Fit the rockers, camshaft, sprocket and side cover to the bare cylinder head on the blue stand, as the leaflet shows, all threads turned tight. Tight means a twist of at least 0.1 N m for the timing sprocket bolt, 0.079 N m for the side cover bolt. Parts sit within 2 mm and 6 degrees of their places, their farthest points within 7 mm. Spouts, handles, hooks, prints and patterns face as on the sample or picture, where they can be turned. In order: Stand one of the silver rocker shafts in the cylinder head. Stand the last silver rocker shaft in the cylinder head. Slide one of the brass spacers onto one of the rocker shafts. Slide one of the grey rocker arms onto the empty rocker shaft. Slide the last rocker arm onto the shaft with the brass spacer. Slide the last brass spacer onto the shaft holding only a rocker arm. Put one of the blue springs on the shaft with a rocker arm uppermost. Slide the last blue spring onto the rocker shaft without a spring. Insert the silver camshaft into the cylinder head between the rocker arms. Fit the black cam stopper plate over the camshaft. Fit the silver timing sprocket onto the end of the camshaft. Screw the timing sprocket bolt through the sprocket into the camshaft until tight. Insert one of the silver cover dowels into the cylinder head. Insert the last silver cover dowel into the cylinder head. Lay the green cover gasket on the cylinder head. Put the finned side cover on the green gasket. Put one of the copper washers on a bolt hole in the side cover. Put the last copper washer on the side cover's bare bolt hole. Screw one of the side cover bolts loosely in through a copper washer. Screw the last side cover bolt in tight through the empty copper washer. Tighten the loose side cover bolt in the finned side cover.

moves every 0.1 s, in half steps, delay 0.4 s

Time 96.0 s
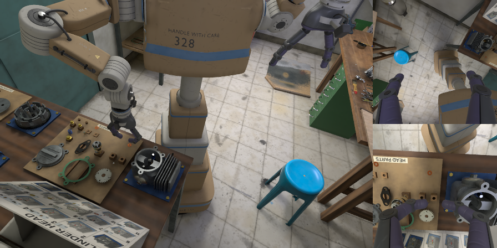C549 R455676379499600500593501464025t500479630i500521631e411579390 L582581381500600500400500491126t500575646i500426647e601514439

R402510538e441518598
R398514539
R402516538
R402520538498500499500
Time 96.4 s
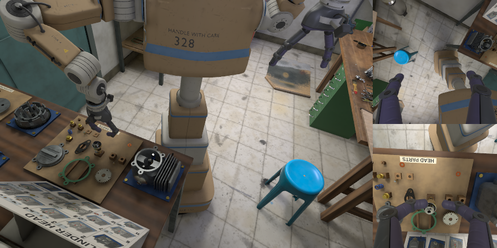C549 R433679387499600500593500464025t500479631i500521631e392581407 L582581381500600500400500491126t500575646i500426647e601514439

R407520538
R419522533
R438522525
R466524514
